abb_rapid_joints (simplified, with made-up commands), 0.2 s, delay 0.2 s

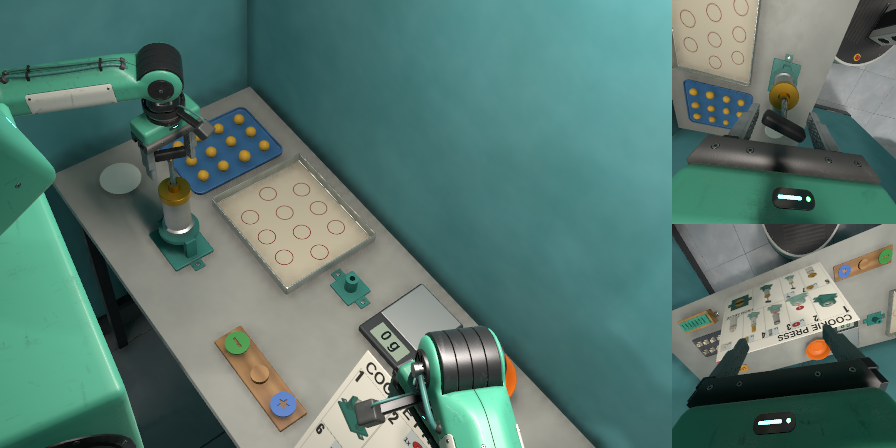R joints 65 50 -73 124 -104 97 -109, 459 -200 397, 0 0 -100, 0 100 0, 110. L joints -15 53 6 118 53 -96 122, 384 465 257, 0 -1 -100, -97 -23 0, 71. Torso joints 896. Base. Camera 131 -398 1281, 35 48 -80, 87 -48 9
T_ROB_R: MoveAbsJ [65.0,49.7,-72.6,124.4,-104.4,97.1,-108.6], v10, fine, tool0;
T_ROB_R: g_MoveTo 110.0;
T_ROB_L: MoveAbsJ [-14.9,52.5,5.5,117.8,53.0,-96.3,122.1], v10, fine, tool0;
T_ROB_L: g_MoveTo 70.8;
Set_torso [895.9];
Set_base [0.0,0.0,0.0];

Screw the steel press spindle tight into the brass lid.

T_ROB_L: MoveAbsJ [-13.3,45.2,9.4,117.7,47.8,-102.5,147.7], v150, fine, tool0;
T_ROB_L: g_MoveTo 30.1;
Set_base [0.0,-0.1,0.0];
